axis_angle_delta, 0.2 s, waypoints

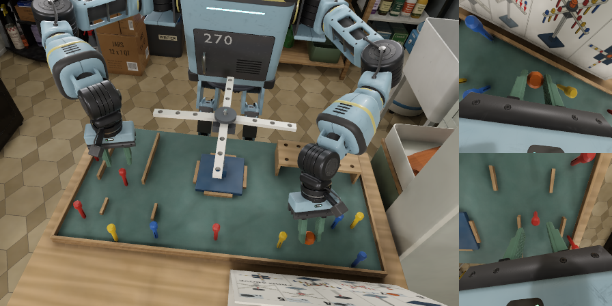R 543 -268 967, 0 0 -100, 26 -97 0, 42. L 679 249 915, 41 10 -90, 24 -97 0, 30. Base. Camera 1061 30 1630, -66 -1 -75, -8 99 7

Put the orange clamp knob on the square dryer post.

right position: 0.0 0.0 0.0
left position: -1.8 -2.0 5.2; rotation: -0.15 0.17 -0.97 1.5; gripper: 1.9
base: 0.0 0.0 0.0
